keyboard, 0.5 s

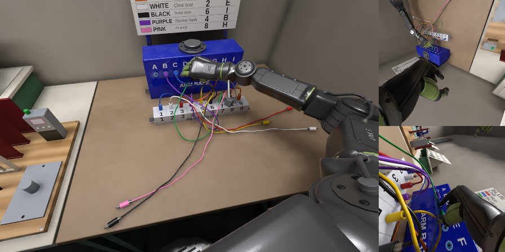R -6 379 585, -48 60 64, -85 -49 -18, 14, tips 15 26 125, 15 67 125, 6 44 74, -10 40 66, -21 39 60. L -417 22 399, -37 59 72, -84 -54 2, 14, tips 15 -26 124, 15 -68 126, 6 -43 74, -10 -40 66, -21 -39 60. Base. Head -26 49. Camera 505, 0 75 66, 100 0 0

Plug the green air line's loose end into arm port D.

R> x14 thumb 0 10 1 index 0 -10 0 L> x1
